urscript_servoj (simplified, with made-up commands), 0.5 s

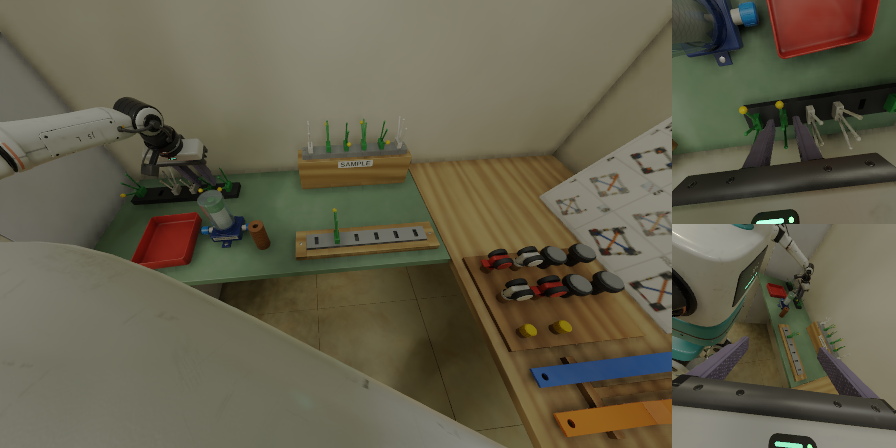R joints 33 69 24 130 -43 91 -39, 268 -194 416, 17 80 -57, 92 8 39, 128. L joints 64 84 -77 81 -101 60 -150, 467 625 65, 29 17 -94, -49 87 0, 34. Torso joints 387. Base. Head 24 51. Camera 139 31 530, 57 25 -78, 41 -91 0
right: servoj([0.5715, 1.2068, 0.4164, 2.2760, -0.7575, 1.5861, -0.6868])
right: rq_move(0)
left: servoj([1.1229, 1.4622, -1.3362, 1.4143, -1.7597, 1.0509, -2.6139])
left: rq_move(188)
set_torso([0.387])
set_base([0.000, 0.000, 0.0000])
set_head([0.4202, 0.8979])

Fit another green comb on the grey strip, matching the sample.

left: servoj([1.0817, 1.4080, -1.3542, 1.3356, -1.7594, 0.9824, -2.6293])
set_base([0.000, 0.000, -0.0004])
